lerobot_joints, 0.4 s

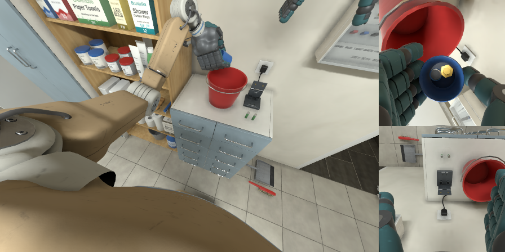R joints 116 17 0 19 -113 -83, 670 -149 495, 1 0 -100, -1 100 0, 156, tips 0 -96 181, 43 93 184, 14 93 184, -14 93 184, -43 93 184. L joints 53 20 81 -134 92 21, 734 121 287, 48 -49 -72, 86 9 51, 56, tips 0 43 179, 43 -39 183, 14 -39 183, -14 -39 183, -43 -39 183. Torso joints 661. Camera 92 28 599, 54 22 -82, 37 -93 0
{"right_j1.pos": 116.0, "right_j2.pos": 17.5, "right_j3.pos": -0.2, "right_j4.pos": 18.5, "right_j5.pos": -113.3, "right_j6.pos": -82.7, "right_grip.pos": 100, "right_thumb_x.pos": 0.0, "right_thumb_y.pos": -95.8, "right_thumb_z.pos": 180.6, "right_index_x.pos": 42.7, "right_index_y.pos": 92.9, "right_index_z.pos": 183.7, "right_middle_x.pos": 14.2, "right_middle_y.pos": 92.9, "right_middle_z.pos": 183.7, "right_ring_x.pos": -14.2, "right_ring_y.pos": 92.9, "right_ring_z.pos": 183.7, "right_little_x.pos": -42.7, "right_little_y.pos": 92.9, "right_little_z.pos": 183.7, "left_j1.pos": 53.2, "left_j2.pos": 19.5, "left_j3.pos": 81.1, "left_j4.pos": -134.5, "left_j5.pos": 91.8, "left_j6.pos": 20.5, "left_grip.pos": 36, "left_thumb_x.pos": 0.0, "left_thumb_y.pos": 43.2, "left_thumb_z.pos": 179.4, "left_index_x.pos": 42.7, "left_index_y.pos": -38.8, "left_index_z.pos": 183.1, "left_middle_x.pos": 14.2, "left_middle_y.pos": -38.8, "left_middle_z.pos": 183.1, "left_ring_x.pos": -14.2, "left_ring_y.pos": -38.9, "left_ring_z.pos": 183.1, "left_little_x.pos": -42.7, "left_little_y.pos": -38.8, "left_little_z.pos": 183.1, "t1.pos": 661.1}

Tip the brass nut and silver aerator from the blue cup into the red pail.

{"right_j1.pos": 115.9, "right_j2.pos": 17.5, "right_j3.pos": -1.8, "right_j4.pos": 18.5, "right_j5.pos": -113.4, "right_j6.pos": -82.7, "right_grip.pos": 100, "right_thumb_x.pos": 0.0, "right_thumb_y.pos": -95.8, "right_thumb_z.pos": 180.6, "right_index_x.pos": 42.7, "right_index_y.pos": 92.8, "right_index_z.pos": 183.7, "right_middle_x.pos": 14.2, "right_middle_y.pos": 92.8, "right_middle_z.pos": 183.7, "right_ring_x.pos": -14.2, "right_ring_y.pos": 92.8, "right_ring_z.pos": 183.7, "right_little_x.pos": -42.7, "right_little_y.pos": 92.8, "right_little_z.pos": 183.7, "left_j1.pos": 53.2, "left_j2.pos": 19.6, "left_j3.pos": 81.1, "left_j4.pos": -134.3, "left_j5.pos": 91.7, "left_j6.pos": 20.3, "left_grip.pos": 26, "left_thumb_x.pos": 0.0, "left_thumb_y.pos": 32.8, "left_thumb_z.pos": 177.6, "left_index_x.pos": 42.7, "left_index_y.pos": -34.3, "left_index_z.pos": 182.3, "left_middle_x.pos": 14.2, "left_middle_y.pos": -33.1, "left_middle_z.pos": 182.2, "left_ring_x.pos": -14.2, "left_ring_y.pos": -33.1, "left_ring_z.pos": 182.2, "left_little_x.pos": -42.7, "left_little_y.pos": -34.3, "left_little_z.pos": 182.3, "t1.pos": 661.2}
